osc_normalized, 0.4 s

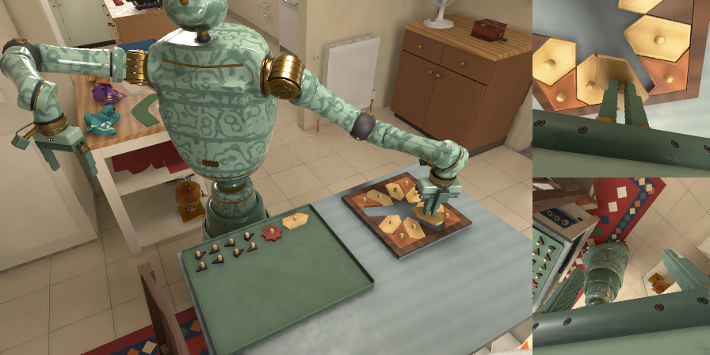R 424 -249 1120, 0 0 -100, 0 -100 0, 110. L 119 713 871, 0 -1 -100, -26 96 -1, 11. Base. Camera 998 463 1670, -74 -23 -63, -26 96 -5

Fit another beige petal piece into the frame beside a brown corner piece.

[0.000, 0.000, 0.000, 0.000, 0.000, 0.000, -1.00, -0.029, 0.052, -0.033, -0.003, 0.010, 0.004, 1.00, 0.000, 0.000, 0.000]
